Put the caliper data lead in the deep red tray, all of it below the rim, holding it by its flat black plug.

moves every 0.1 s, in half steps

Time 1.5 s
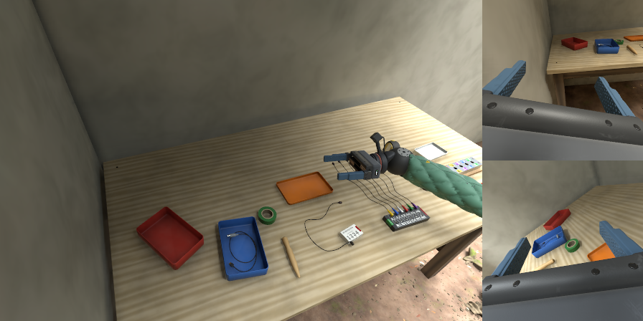C543 R575649407401508492494528596110e716637319 L491657216464507593590530533110e623679115

R501496498 L501498498
R497498495504500498500
R492498488509500495493
R481502479519500490500
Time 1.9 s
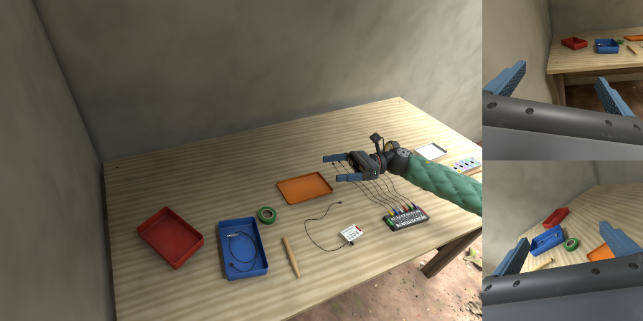C543 R573650405401511492495524597103e716636320 L491657216464507593590530533110e623679115

R469506472528502485486
R455510460540498476500
R447514454553496471492
R446514453558492470500
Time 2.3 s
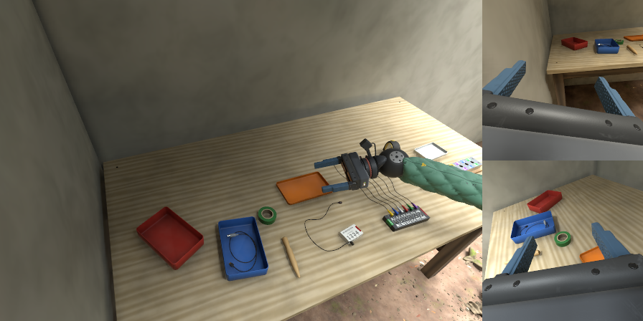C543 R564653398404528497495497600088e720626328 L491657216464507593590530533110e623679115

R452512455557488472500
R453510456555484471493
R458508460549482473500
R461508460544480475500e466436576
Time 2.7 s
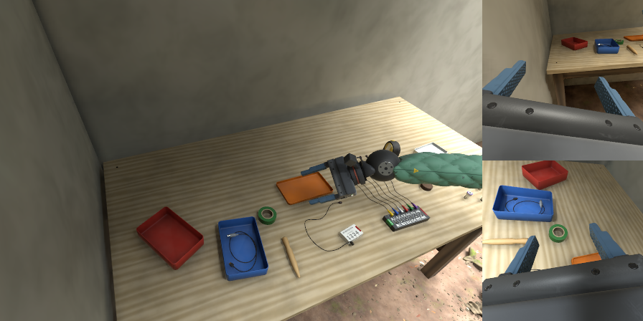C543 R553656389413550502477457588081e719603350 L491657216464507593590530533110e623679115

R459510458546478473493e459504536
R452510455554474467500e445520538
R447510451558468462492
R446510450557462459500
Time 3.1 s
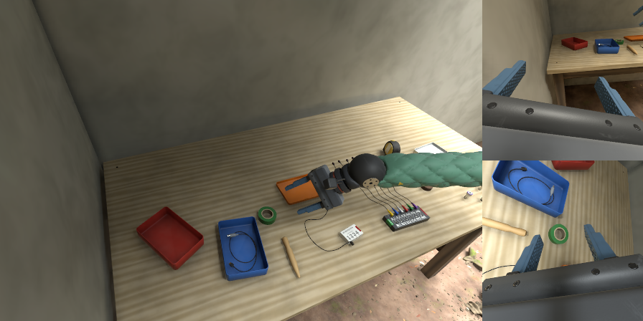C543 R543659380425566508452439563066e707603360 L491657215464507593590530533110e623679115

R449512452552460460493e400454589 L501498498
R453510456542462462500e399462578
R459508458537464465493e394444578
R468506463530466470500e400442568
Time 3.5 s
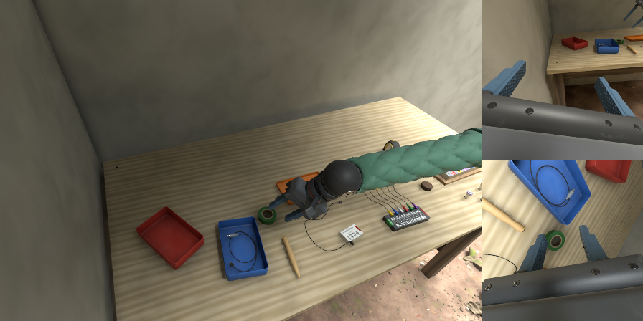C543 R532662371444581514422442523052e686593378 L491657216464507593590530533110e623679115

R473504470523468472500e411452554
R478504474520470473500e404438553
R479502475520470475493e397416555
R486502483516474477500e411430541
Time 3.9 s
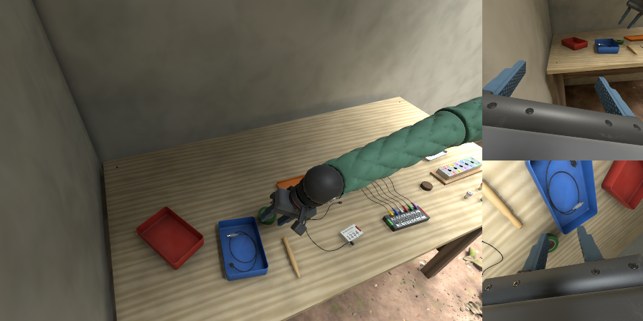C543 R526664365457589517410457495045e666580390 L491657215464507593590530533110e624679114

R492502488513478482500e446478518
R493500489511480483500e472528500
R493502486511480483500e481562489
R490502484508478484495e481578482
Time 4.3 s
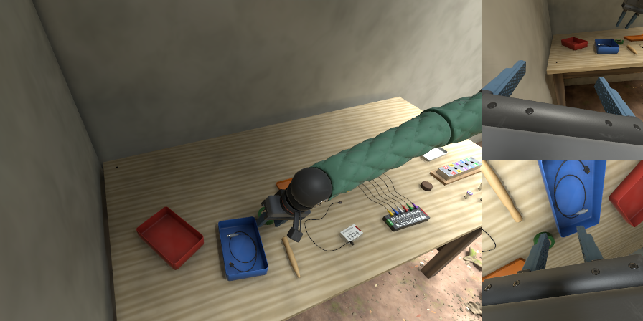C543 R524665363468593519407473475040e658581391 L491656215464507593590530533110e624679114

R476510472511468483500e479612469
R458518460516456484500e462634458
R447526451516450484494e441614461
R444530448514452483500e428584471
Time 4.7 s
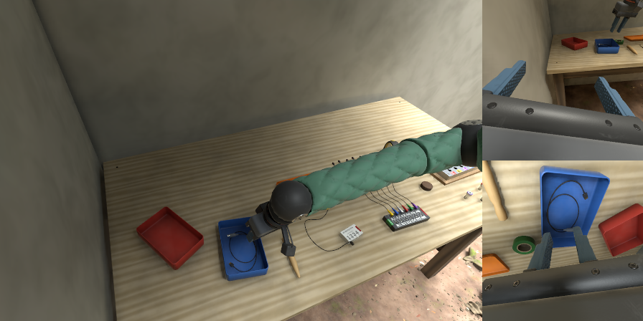C543 R514670355473594519418488444034e650604384 L491657216464507593590530533110e624679114

R446534450510458485493e424570473
R450536454507466485500e429564473
R463528464506476489500
R475518474504484493500
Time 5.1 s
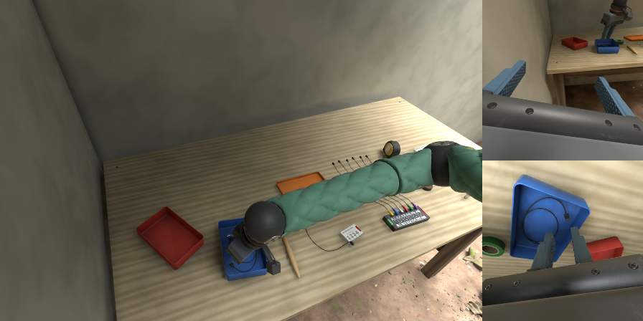C543 R505677347478596518432499427027e635617379 L491657215464507593590530533110e624679114

R490508487501492496500
hold
hold
R501496498
hold
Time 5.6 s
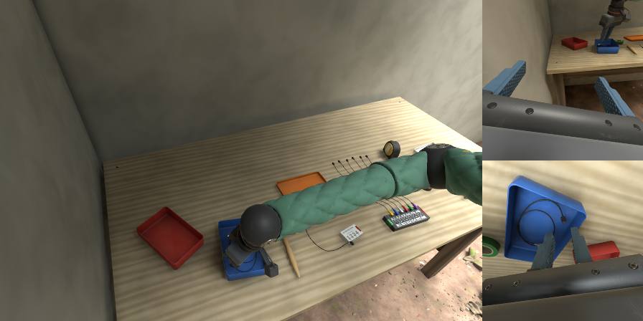C543 R503679345480596518434500425027e633619378 L491657215464507593590530533110e624679114

hold
hold
R504494498
hold
hold
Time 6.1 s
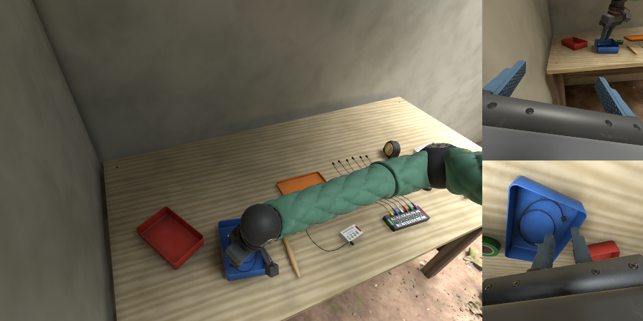C543 R503679345480596518434500425027e633619378 L491657216464507593590530533110e624679114

hold
R500502497498496499500
R498508499495494496492
R497516500494490492500
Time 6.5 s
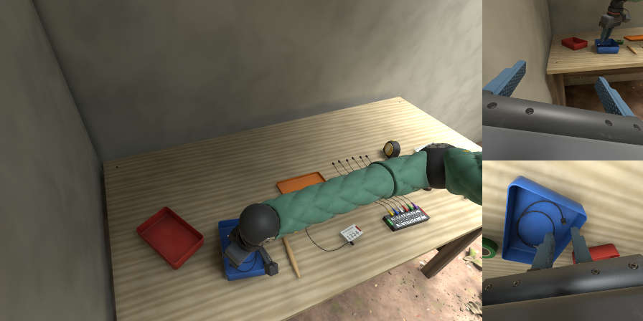C543 R503680346481597515437500423027e632619378 L491657215464507593590530533110e624679114

R494524501492484488500
R493528502492484488500
R496530502494490492500
R499534502498494496500
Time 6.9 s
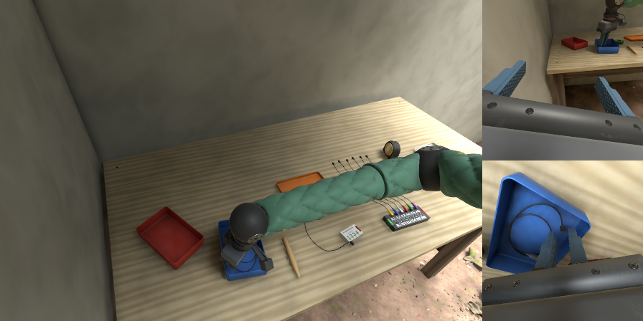C543 R502687346487599509444500417019e629620377 L491657216464507593590530533110e624679114

R500534500e493524484
R500526497500500500500
R500518497
R500510500
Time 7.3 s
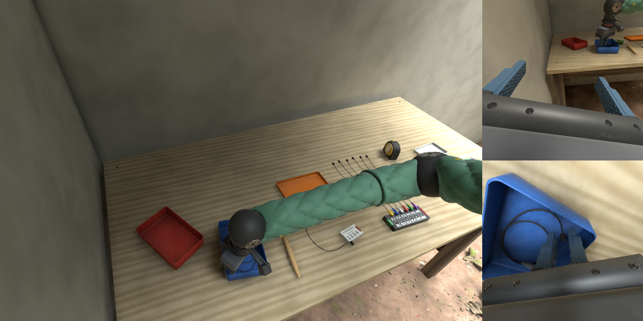C543 R501694346488599508445500417019e629623375 L491657215464507593590530533110e624679114

R500510500
hold
hold
R501500498500500500481
hold
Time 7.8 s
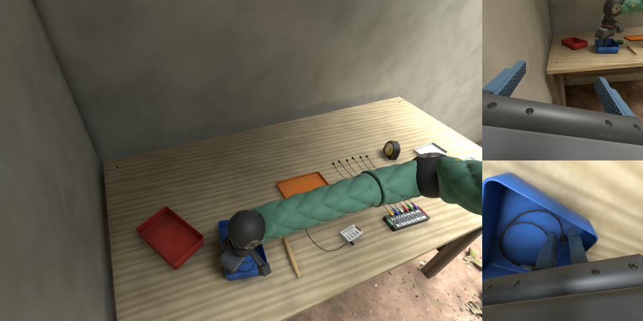C543 R501694347488599508445500417019e628624375 L491657215464507593590530533110e624679114

hold
hold
hold
hold
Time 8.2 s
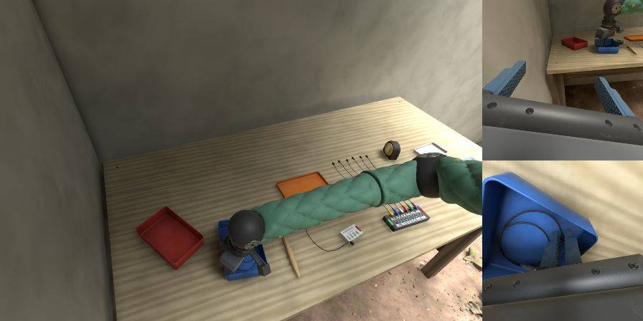C543 R501694347488599508445500417009e628624375 L491657215464507593590530533110e624679114

hold
R503492497
R503482497
R501464498502500501500
R503446500502502504500
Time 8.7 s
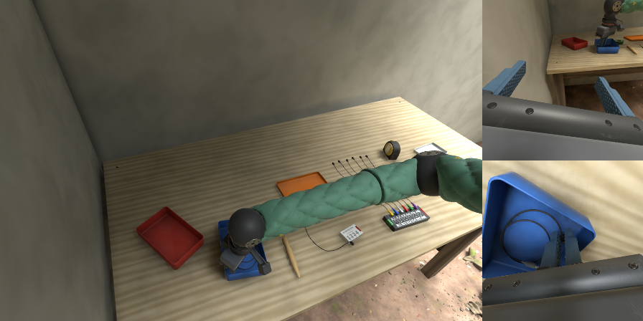C543 R501691346487599509445500417009e629622376 L491657216464507593590530533110e624679114

R502430504504506508500e507478514
R500418510505510512500e511476515
R500406518506518515500e516468518
R501394527506524518500e518462522
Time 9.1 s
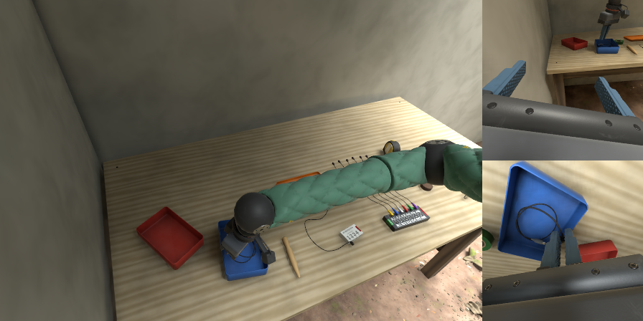C543 R501674349480597513438498422009e632615380 L491657215464507593590530533110e624679114

R502386533504528517500e518460522
R501378537502530517500e513458521
R499372538498530514500e506456521
R499366538497530510500e499460520
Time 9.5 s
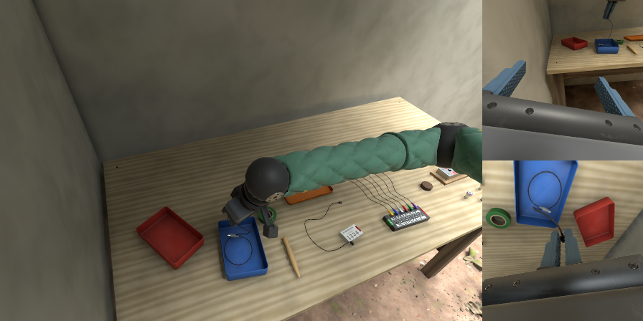C543 R501649357472594520423490437009e636605385 L491657215464507593590530533110e624679114

R501358540495532509500e490460518
R501360540494532508500e489462517
R501360540490530512500e493462515
R502362538487528515500e497466513
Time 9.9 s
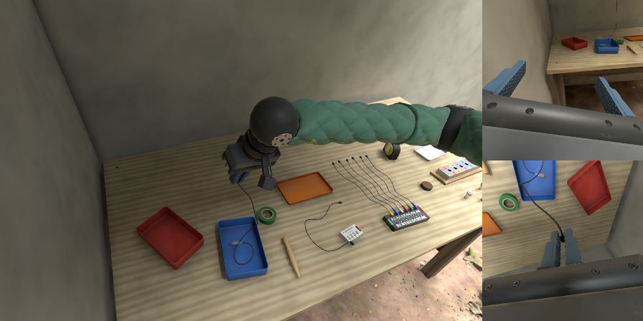C543 R501623365470593522413483454009e635595389 L491657216464507593590530533110e624679114

R503366534486528517500e497472510
R503370531485526518500e496478507
R504374527483522517500e491482505
R503382521486518514500e481484505
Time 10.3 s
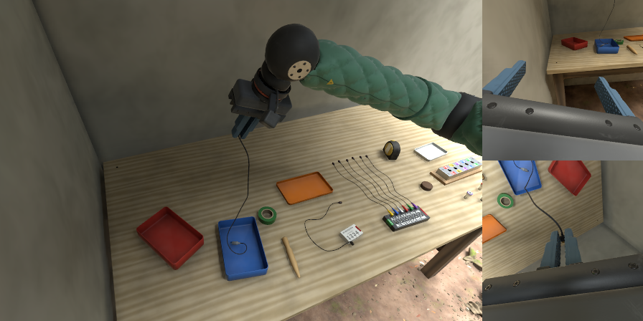C543 R501592373461591517409466477009e635589391 L491657215464507593590530533110e624679114

R501392514491512508500e471478507
R501400506495508503500e468468510
R501414498e482440516
R501422498e487440515
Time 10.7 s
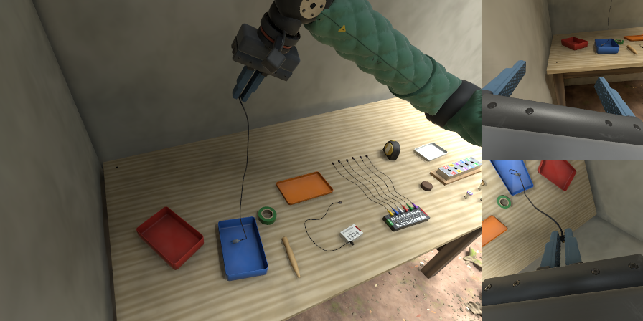C543 R501571376459590515409461485009e631580394 L491657216464507593590530533110e624679114

R497432497e475466508
R489442494e462488502
R478446492499500502500e447500498
R470448493e439500496
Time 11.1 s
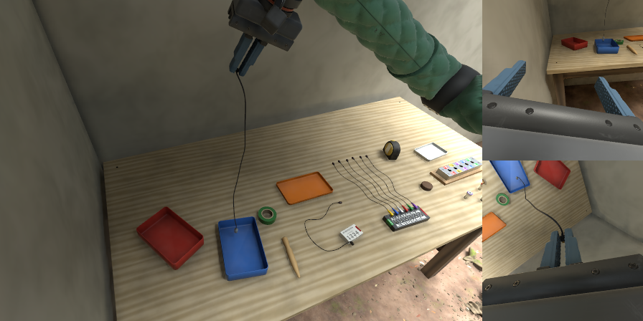C543 R499559375459590515409461485009e623575395 L491656215464507593590530533110e624679114

R459454490499498502500e434494495
R453456487e434484495
R452464486499500502500e447472498
R451470488497500503500e445480494
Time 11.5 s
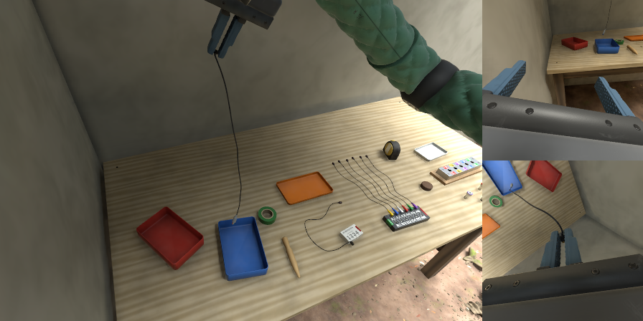C543 R488550374459590513409461485009e611571395 L491657216464507593590530533110e624679114

R452480489e444498490
R452492489497498500500e445502488
R448498488497498500500e455492491
R448502488497500503500
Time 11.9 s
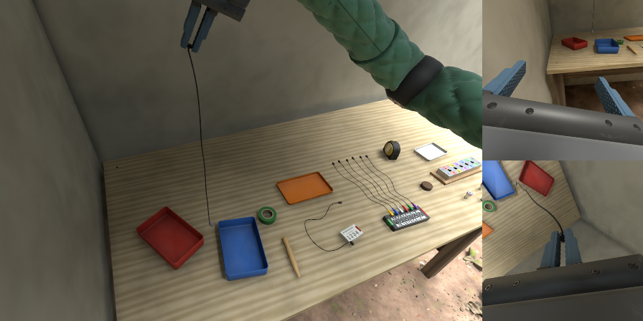C543 R477548372458590511410460485009e600569393 L491657216464507593590530533110e624679114

R451506488497500503500
R455510489
R459510490
R468508492499500502500
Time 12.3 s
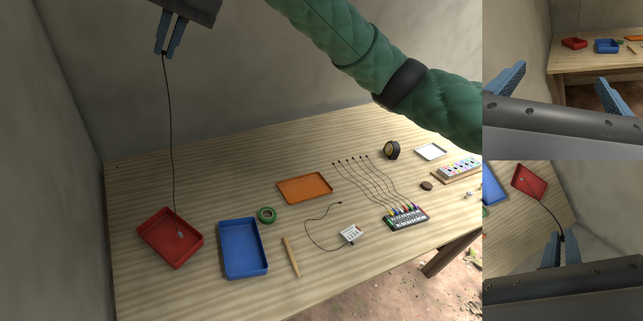C543 R466550370457590510410459486009e591571390 L491657216464507593590530533110e624679114

R479504493
R489502494
R497498495
hold
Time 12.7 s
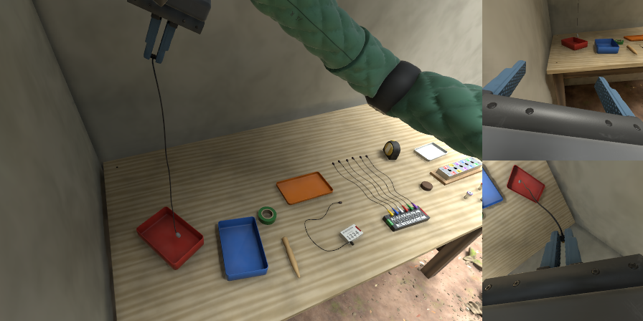C543 R463552370457590509410458486009e589571389 L491657216464507593590530533110e624679114

R501496496
hold
hold
hold
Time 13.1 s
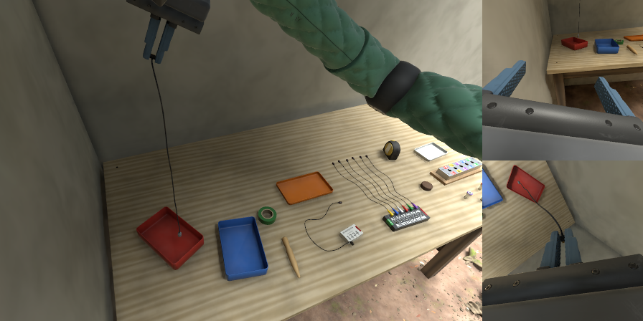C543 R462552370457590509410458486009e588572389 L491657215464507593590530533110e624679114

hold
R504494495
hold
hold
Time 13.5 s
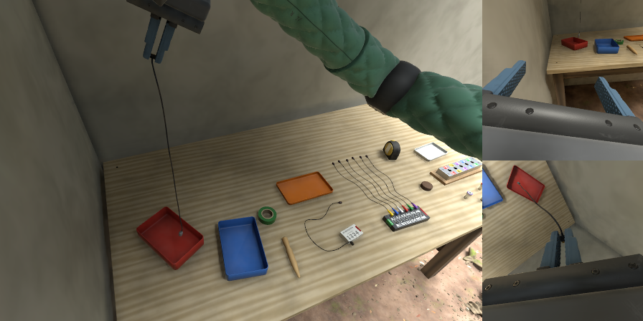C543 R463552370457590509410458486009e588571389 L491657216464507593590530533110e624679114

hold
hold
hold
hold
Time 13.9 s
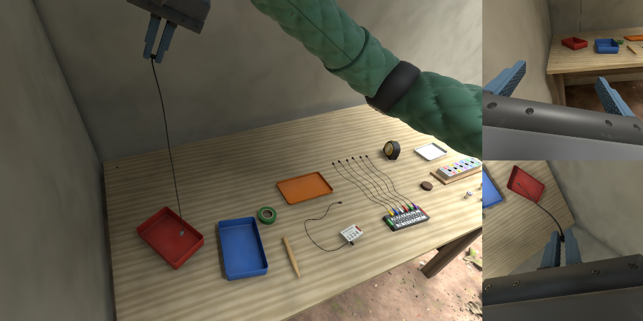C543 R463552370457590509410458486009e588571389 L491657216464507593590530533110e624679114

hold
hold
hold
hold
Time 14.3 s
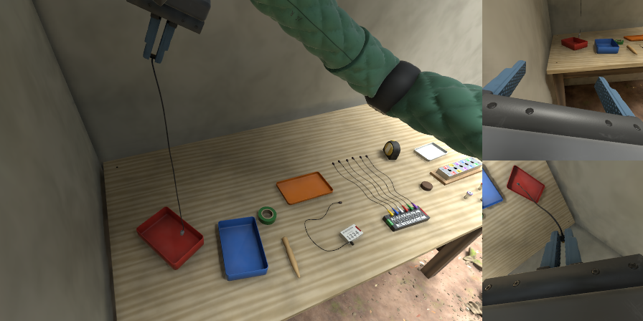C543 R463552370457590509410458486009e588571389 L491657216464507593590530533110e624679114

hold
hold
hold
hold
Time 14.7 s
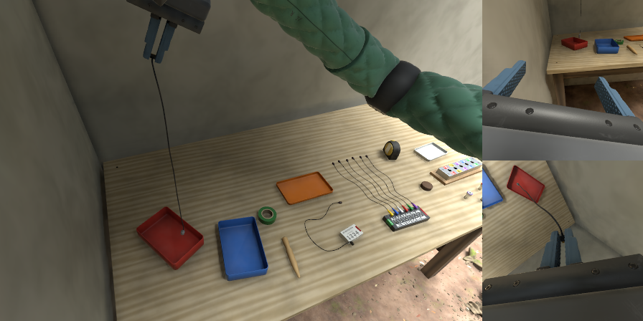C543 R463552370457590509410458486009e588571389 L491657216464507593590530533110e624679114

hold
hold
hold
hold
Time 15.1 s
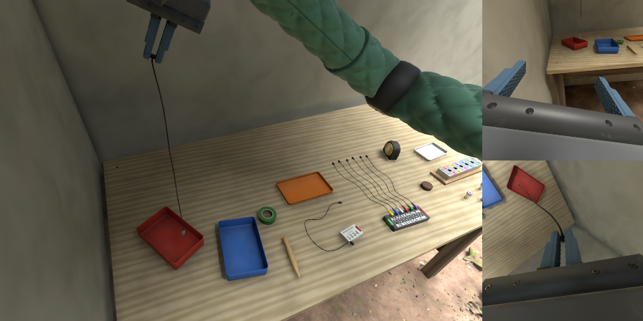C543 R463552370457590509410458486009e588571389 L491657216464507593590530533110e624679114

hold
hold
R501506496
R502518494
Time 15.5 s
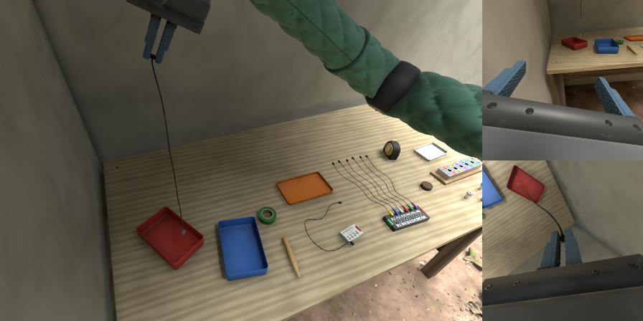C543 R462552370457590509410458486009e588572389 L491657216464507593590530533110e624679114

R502532494
R504544495
R504552495
R504556495
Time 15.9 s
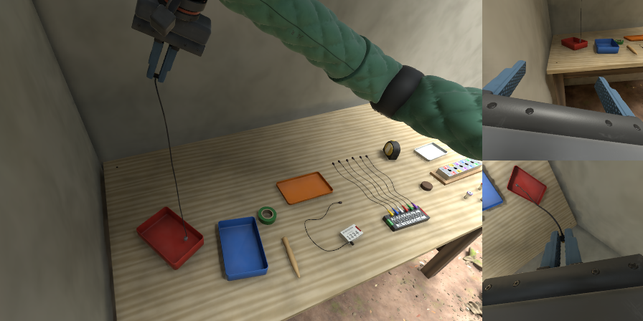C543 R463562369457590509410458486009e593575390 L491657215464507593590530533110e624679114

R503554497
R504550495
R502536494
R502522494
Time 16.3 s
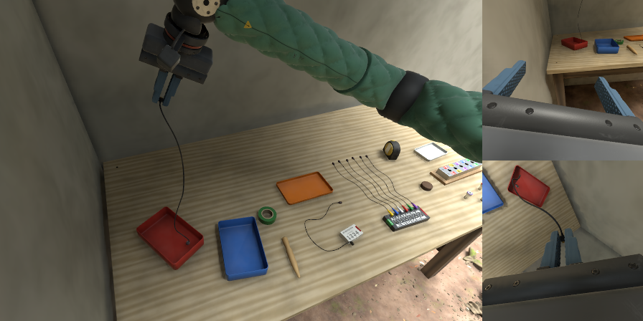C543 R463573369457590509410458486009e597578390 L491657216464507593590530533110e624679114

R503508497
R503500497
hold
R503496497
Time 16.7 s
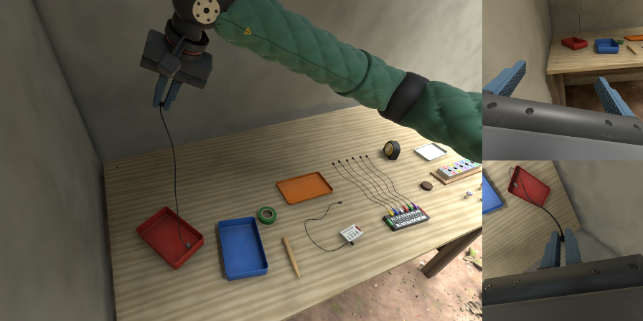C543 R463575368457590509410458486009e598578390 L491657215464507593590530533110e624679114

hold
hold
hold
hold
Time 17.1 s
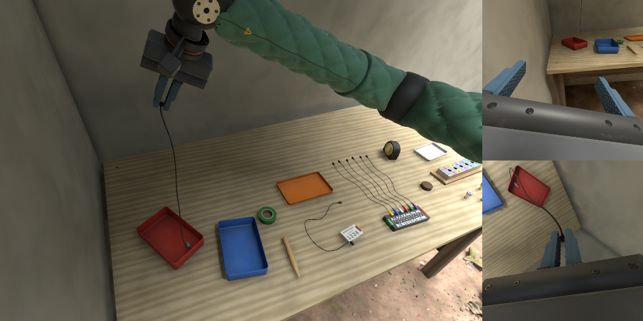C543 R463575369457590509410458486009e598578390 L491657216464507593590530533110e624679114

hold
hold
hold
hold
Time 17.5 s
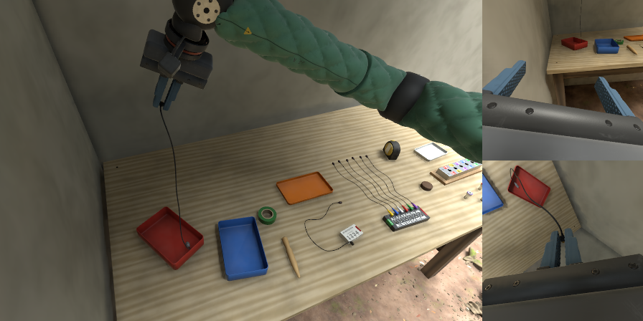C543 R463575369457590509410458486009e598578390 L491657216464507593590530533110e624679114

hold
hold
R497496500494510501500
R490498502489522501500
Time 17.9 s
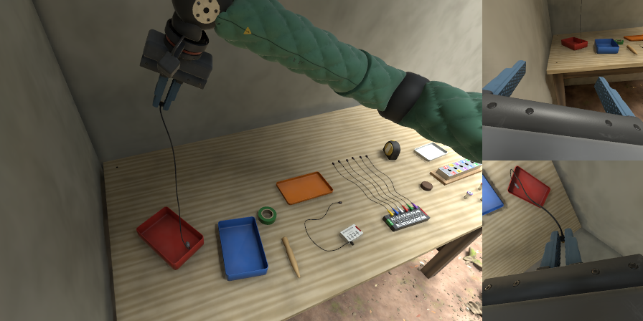C543 R463575369457590509410458487009e597578390 L491657216464507593590530533110e624679114

R478500508481542505500
R470502511472558505500e460530480
R466506516466572506500e455536476
R465512518465578508500
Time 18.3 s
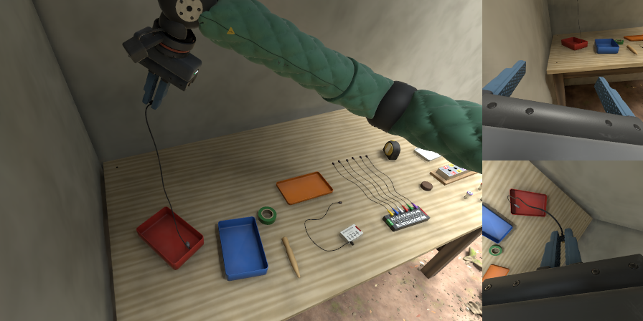C543 R457576371457590508414457526009e590583387 L491657215464507593590530533110e624679114

R468518520465578508500
R473524520467572509500
R480526517472562508500
R484526513478550505500
